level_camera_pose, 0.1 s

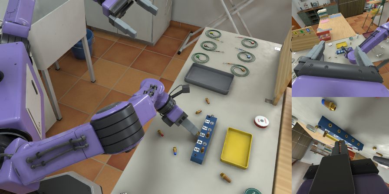R 177 725 542, 73 63 -26, -16 53 83, 8. L -2 394 694, 80 32 -51, -60 32 -73, 94. Camera 786, 1 72 69, 100 -1 0
R544681386573563474484553583008 L499599424580532449440532427094

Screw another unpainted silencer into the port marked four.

R545680384574564481456568559006
